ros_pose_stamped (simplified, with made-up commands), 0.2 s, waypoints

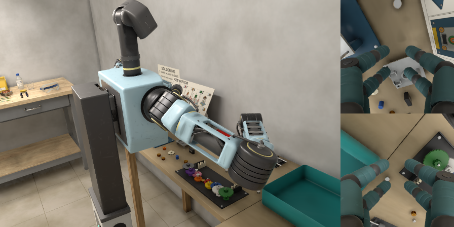R 356 -257 113, 0 0 -100, -71 70 0, 20, tips 19 -19 131, 19 18 131, -19 18 131, -19 -18 131. L 398 366 68, 0 0 -100, 95 -31 0, 21, tips 19 19 131, 19 -18 131, -19 -18 131, -19 19 131. Base. Camera -250 -930 727, 39 85 -36, 89 -45 -8
right_pose: {position: {x: 0.3559, y: -0.2567, z: 0.1126}, orientation: {x: 0.384, y: -0.923, z: 0.001, w: 0.000}}
right_gripper: {position: 0.0203}
right_thumb: {thumb_x: 0.0186, thumb_y: -0.0185, thumb_z: 0.1311}
right_index: {index_x: 0.0186, index_y: 0.0180, index_z: 0.1308}
right_middle: {middle_x: -0.0186, middle_y: 0.0183, middle_z: 0.1305}
right_ring: {ring_x: -0.0186, ring_y: -0.0182, ring_z: 0.1312}
left_pose: {position: {x: 0.3981, y: 0.3665, z: 0.0677}, orientation: {x: 0.810, y: 0.586, z: -0.002, w: 0.001}}
left_gripper: {position: 0.0211}
left_thumb: {thumb_x: 0.0187, thumb_y: 0.0189, thumb_z: 0.1309}
left_index: {index_x: 0.0186, index_y: -0.0185, index_z: 0.1312}
left_middle: {middle_x: -0.0186, middle_y: -0.0183, middle_z: 0.1311}
left_ring: {ring_x: -0.0186, ring_y: 0.0185, ring_z: 0.1310}
base: {forward: 0.0000, left: 0.0000, turn_left: 0.000}

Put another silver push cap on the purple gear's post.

right_pose: {position: {x: 0.3560, y: -0.2566, z: 0.1125}, orientation: {x: 0.384, y: -0.923, z: 0.002, w: 0.000}}
right_gripper: {position: 0.0202}
right_thumb: {thumb_x: 0.0186, thumb_y: -0.0181, thumb_z: 0.1309}
right_index: {index_x: 0.0186, index_y: 0.0181, index_z: 0.1308}
right_middle: {middle_x: -0.0186, middle_y: 0.0181, middle_z: 0.1302}
right_ring: {ring_x: -0.0186, ring_y: -0.0181, ring_z: 0.1313}
left_pose: {position: {x: 0.4120, y: 0.4176, z: 0.0560}, orientation: {x: 0.840, y: 0.543, z: 0.001, w: 0.003}}
left_gripper: {position: 0.0216}
left_thumb: {thumb_x: 0.0187, thumb_y: 0.0189, thumb_z: 0.1308}
left_index: {index_x: 0.0186, index_y: -0.0193, index_z: 0.1308}
left_middle: {middle_x: -0.0186, middle_y: -0.0182, middle_z: 0.1310}
left_ring: {ring_x: -0.0186, ring_y: 0.0191, ring_z: 0.1312}
base: {forward: 0.0000, left: 0.0001, turn_left: 0.000}
